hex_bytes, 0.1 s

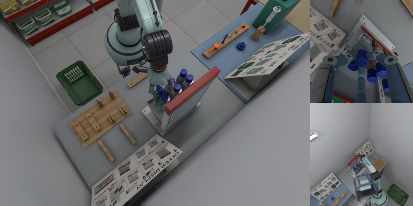R 28 686 318, 6 99 -14, 66 7 75, 24, tips 0 -20 145, 18 10 146, -17 10 146. Base. Camera 975, 1 94 35, 100 -1 0

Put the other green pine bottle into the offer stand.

8067FC812800800800EEC800800800800800800800800800800800800
